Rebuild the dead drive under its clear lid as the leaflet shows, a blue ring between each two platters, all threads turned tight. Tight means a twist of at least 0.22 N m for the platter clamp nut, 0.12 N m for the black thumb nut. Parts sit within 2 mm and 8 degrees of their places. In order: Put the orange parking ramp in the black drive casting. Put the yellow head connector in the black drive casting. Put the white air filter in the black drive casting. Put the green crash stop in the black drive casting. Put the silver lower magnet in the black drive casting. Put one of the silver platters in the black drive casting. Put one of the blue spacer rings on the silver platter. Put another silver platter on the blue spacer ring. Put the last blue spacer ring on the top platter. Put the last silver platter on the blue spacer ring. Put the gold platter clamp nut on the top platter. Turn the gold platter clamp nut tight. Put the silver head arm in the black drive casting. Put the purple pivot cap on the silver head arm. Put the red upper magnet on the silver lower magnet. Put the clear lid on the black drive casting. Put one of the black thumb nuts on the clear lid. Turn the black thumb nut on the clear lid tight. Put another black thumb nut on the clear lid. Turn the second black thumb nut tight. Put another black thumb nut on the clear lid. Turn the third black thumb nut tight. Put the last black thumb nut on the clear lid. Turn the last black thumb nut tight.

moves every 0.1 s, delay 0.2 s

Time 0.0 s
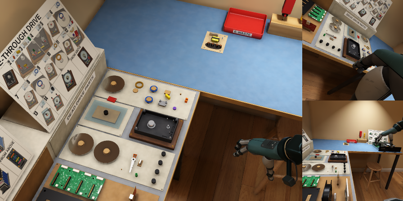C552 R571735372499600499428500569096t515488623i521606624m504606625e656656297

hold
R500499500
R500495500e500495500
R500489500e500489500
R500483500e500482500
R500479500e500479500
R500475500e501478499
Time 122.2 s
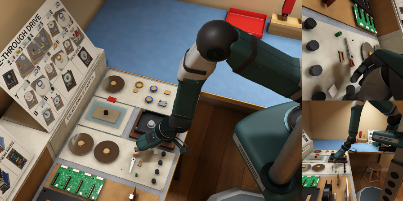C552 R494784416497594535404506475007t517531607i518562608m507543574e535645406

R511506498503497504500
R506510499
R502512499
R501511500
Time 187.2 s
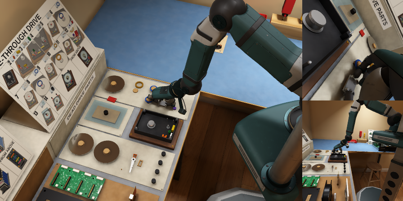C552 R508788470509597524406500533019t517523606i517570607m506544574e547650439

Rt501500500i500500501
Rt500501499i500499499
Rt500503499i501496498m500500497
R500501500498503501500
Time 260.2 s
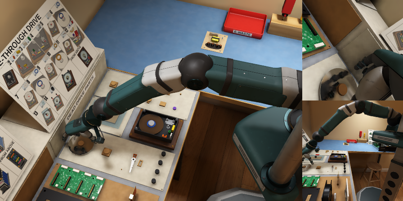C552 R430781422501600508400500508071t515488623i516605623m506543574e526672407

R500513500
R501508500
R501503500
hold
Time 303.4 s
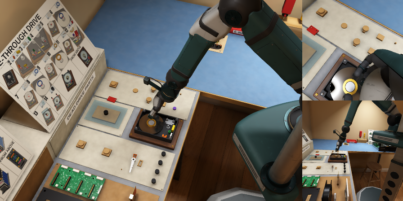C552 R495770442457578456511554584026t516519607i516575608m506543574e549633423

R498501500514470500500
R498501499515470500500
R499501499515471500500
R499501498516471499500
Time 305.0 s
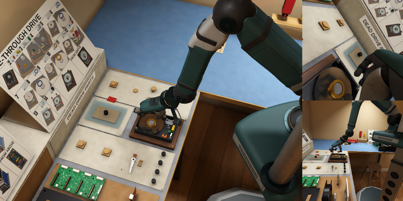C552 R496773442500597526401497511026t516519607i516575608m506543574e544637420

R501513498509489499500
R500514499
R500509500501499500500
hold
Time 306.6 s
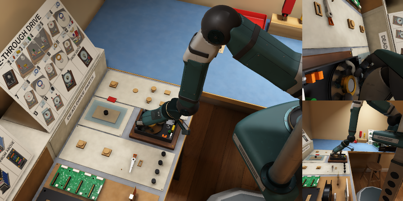C552 R496781442495590543401500488021t517521607i517572608m506543574e539645421

Ri500495500
R500500500t500503500i500501500
Rt500502499i500497499
Rt500505498i501494497m500500497
R500500500498502500500t500501499i500496499
R500500501492509500500t501503499i501494498m500500497
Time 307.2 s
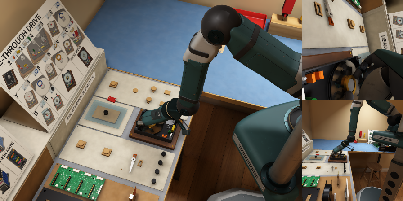C552 R496781442495590543401500488018t516524606i517569608m506544574e539645421

R500500502485516500500m500500498
R500500503482521500500t501504499i501493498m500500498
R500500502482522501500t501505499m500500498
R500501501488515501500
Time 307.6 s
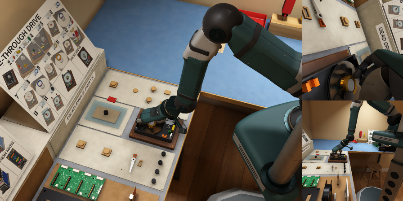C552 R496781442502596528400500507018t516523607i517569607m506544570e540643422

Rt502507498i501492498m500500499
R501501501
Rt503508497i501491497m500500499
R501501501499502501500
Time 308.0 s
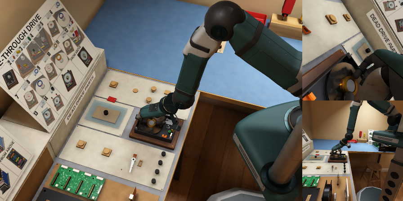C552 R496781441504599517402500521018t515523607i517568608m506544569e541643422

R501501502492513503500t503509496i502490496m500500498
R502502503484524506500
R502502503480531509500t503510496i502489496
R503502502479534512500
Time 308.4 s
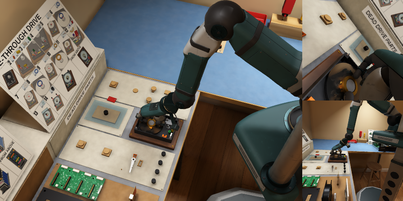C552 R496781441501600505407499537018t516523607i517569608m506544567e541643423

R503503501479535516500t503512496i502488495m500501499
R504503501480534518500
R503503501487522513500
Rt504513495i502486494m500500499
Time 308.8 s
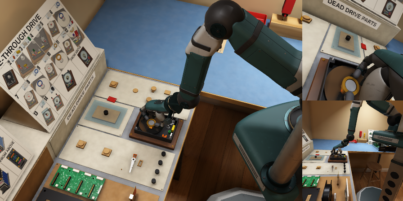C552 R496781441476595480435499576018t515524607i518569608m506544566e541645426

R501502501499502501500
hold
Rt504515494i501484493m500500498
R501502500t503512496i501488495m500500499
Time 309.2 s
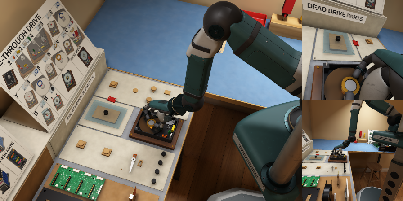C552 R496781441470593478441500581018t515524607i519569608m506544565e541646426

Rt501504499i500496499
Rt499499500i501501500m500500501
Rt499496500i501503500
Rt498494500i500505500
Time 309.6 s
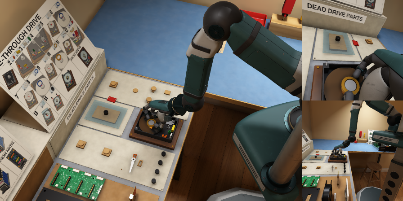C552 R496781441470593478441500581018t516524607i518569608m506544564e541646426

Rt499496500
Ri500504500m500500501
Ri500502500
R499500500502497498500
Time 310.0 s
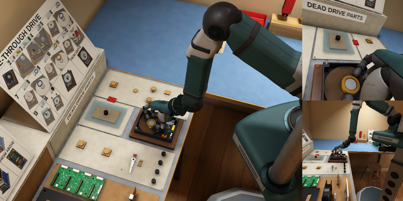C552 R496782441470593478441500581026t514519607i518574608m506544565e541647426

R498499500512481489500t501500500m500500502
R497498499522463480500i499500500
R497498498529453479500m500499503
R497498498531453484500t501500500i499500500m500499505
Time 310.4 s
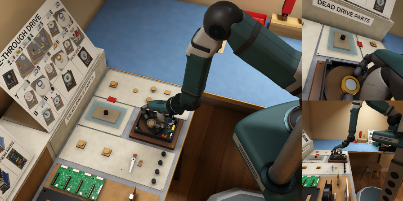C552 R496782441488599488422499563026t515519607i518575608m506544567e541644425

R499500497528460490500i499500500m500499505
R499500497524469495500m500500504
R500500497521474498500
R500500497520477499500m500500502
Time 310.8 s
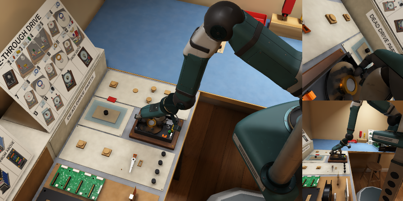C552 R496781442501597526401499510026t516519607i517575608m506543572e541644422

R500501498513485500500m500500501
hold
hold
hold
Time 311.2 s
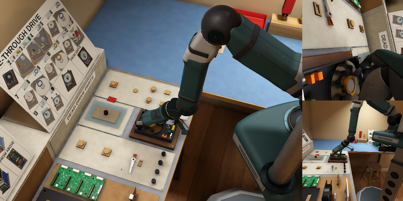C552 R496781442495590543401500488026t516519607i517575608m506543574e539645421

Rt501505500i500495500
R501499500500500500500
Ri501495500
Ri500495500
Ri500495500
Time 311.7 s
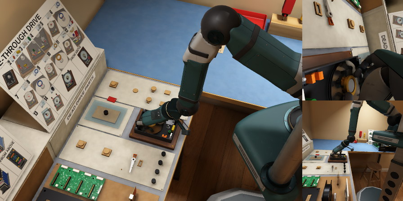C552 R496781442495590543401500488020t517523607i517571608m506543574e539645421

Rt500498500i500499500
Rt500502499i501497498m500500499
Rt500502499m500500498
R500501501496505500500t500504499i501495498m500500497
R500500501488513499500i501494498
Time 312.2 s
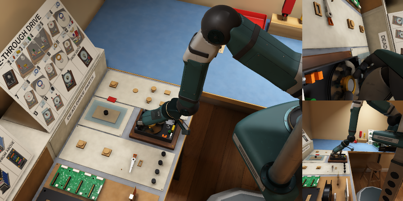C552 R496781442495590543401500488018t517523606i517569608m506543573e539645421

R500500502483519500500t501504499m500500498
R500500502481523501500i501493498m500500498
R500501502485519501500t502506498i501493498
R500501501492510501500
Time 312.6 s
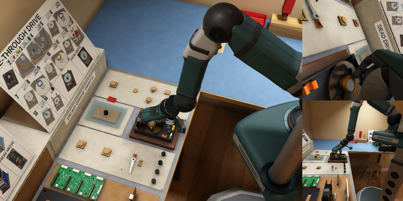C552 R496781442502597524401499512018t516523607i518569607m506543570e541643422

Rt502507497i501492497m500500498
R501501501
Rt503508497i501491497
R501501501496505501500
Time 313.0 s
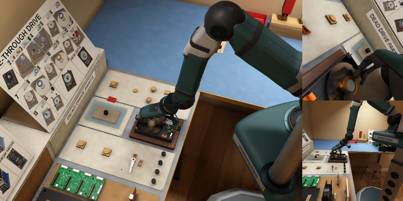C552 R496781441503599517402500521018t515523607i518569607m506543568e541643422

R501501502489516503500t503510496i501489496m500501499
R502501503484523505500
R502502503483526507500
R503502503484526509500t503511496i502488496m500500499
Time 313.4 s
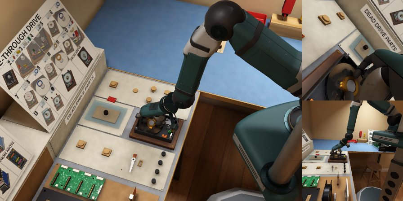C552 R496781441501600504407500538018t516523607i517569607m506544567e541643423

R503502503485525510500
R503502502489520509500t503513495i501487495m500500498
R503502502494511505500
Rt504514495i501486495
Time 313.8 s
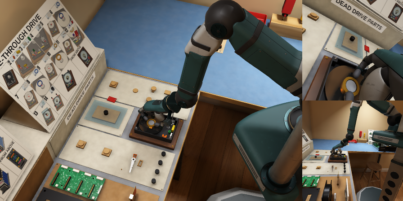C552 R496781441487598486425500566018t515523607i518569608m506544566e542644425

hold
Rt504515494i502485494m500500499
Rt502508497i501492497
Rt499500500i500499500m500500501
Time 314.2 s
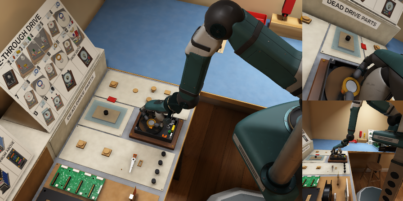C552 R496781441485598484427499568018t515523607i517569608m506544565e542644425

Rt499498500i500502500m500500501
Rt499495500i500504500
R501501500t499495500i499505500
Ri499504500
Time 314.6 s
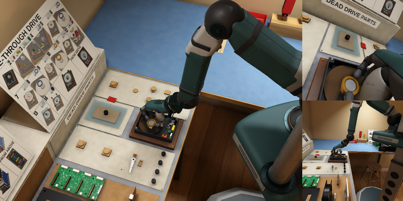C552 R496782441485598484427500568021t515521607i517571608m506544565e542644425

Rt501499500m500499504
Rm500500506
R499499500505491496500m500500506
R498499499514476490500m500500505
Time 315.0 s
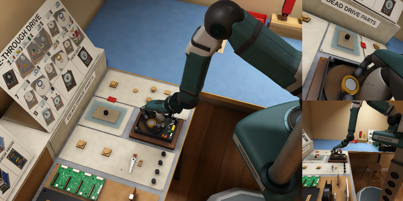C552 R496782441485598484427500568026t515518607i516575608m506544569e542645425

R497499498522465487500
R498500497526460488500m500500502
R499500497529459492500
R500500497533459496500
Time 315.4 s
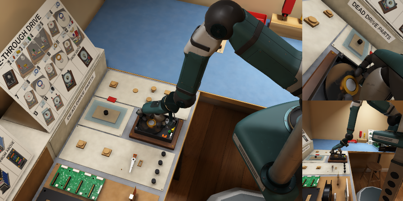C552 R496782442502600509405499532026t516518607i516575608m506544573e541643423

R501500497527468498500
R500500498514484499500
R500500499504495500500
R500500500
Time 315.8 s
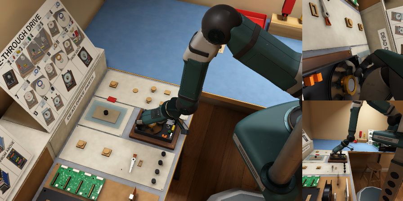C552 R496781442495590543401500489026t516518607i516575608m506544574e539645421

hold
Rt501505500i501495500
hold
Ri501495500
Ri500495500
